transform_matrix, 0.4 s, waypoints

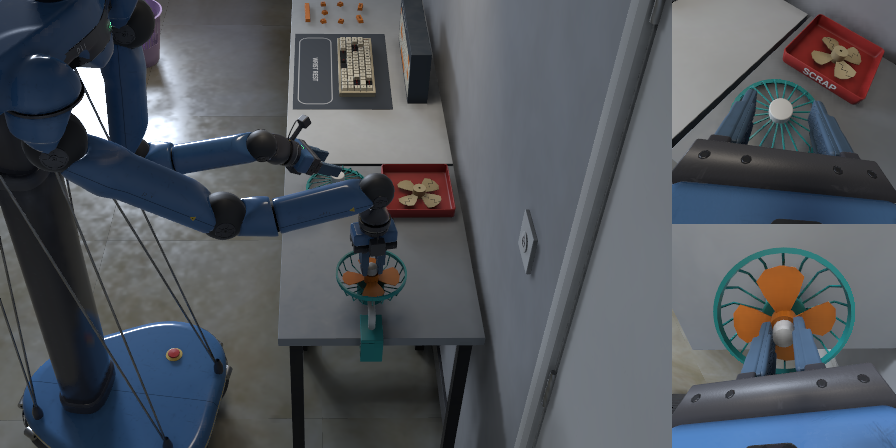R 648 -15 864, 0 0 -100, 95 31 0, 24. L 501 363 848, 68 49 -55, 59 -81 0, 62. Camera 729 -1404 2251, -9 74 -67, 99 13 1
right matrix: -0.311 0.950 -0.004 0.648 0.950 0.311 0.001 -0.015 0.002 -0.004 -1.000 0.864; gripper: 0.024
left matrix: 0.445 0.586 0.677 0.501 0.323 -0.810 0.489 0.363 0.835 0.001 -0.550 0.848; gripper: 0.062

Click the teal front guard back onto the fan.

right matrix: 0.552 0.834 -0.003 0.648 0.834 -0.552 0.004 -0.015 0.002 -0.005 -1.000 0.864; gripper: 0.000
left matrix: 0.447 0.581 0.680 0.501 0.320 -0.814 0.485 0.363 0.835 0.000 -0.550 0.848
